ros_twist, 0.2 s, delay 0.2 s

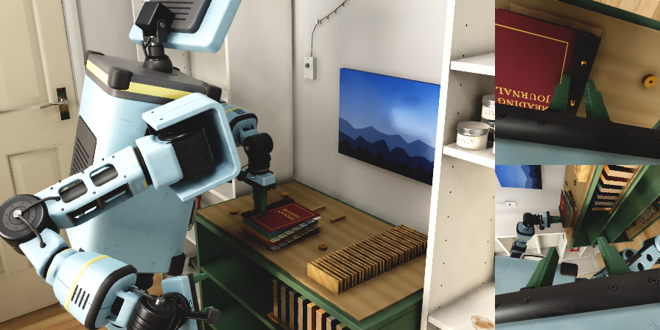R 25 -339 177, 69 65 -32, -3 -42 -91, 60. L 404 176 86, 0 0 -100, -17 99 0, 23. Base. Camera -281 -1275 817, 38 86 -34, 91 -42 -4

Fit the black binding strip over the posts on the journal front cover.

right_twist: {linear: {x: 0.000, y: 0.000, z: 0.000}, angular: {x: 0.00, y: 0.00, z: 0.00}}
right_gripper: {position: 0.060}
left_twist: {linear: {x: 0.000, y: 0.000, z: 0.000}, angular: {x: 0.00, y: 0.00, z: 0.00}}
left_gripper: {position: 0.036}
cmd_vel: {linear: {x: 0.000, y: 0.000}, angular: {z: 0.00}}
